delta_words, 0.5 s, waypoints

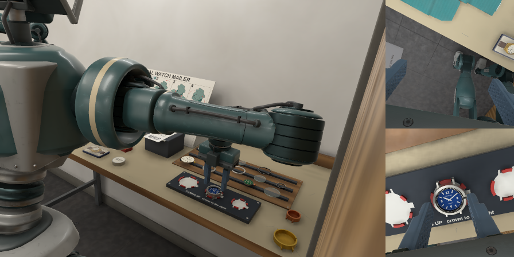R 97 437 672, -1 100 0, 83 0 -55, 46. L -519 262 946, 0 100 0, 95 0 -32, 110. Base. Camera 486, 2 37 93, 100 -7 0

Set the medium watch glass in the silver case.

R right 141 up 6 away 81 tipaway 0 B500500500
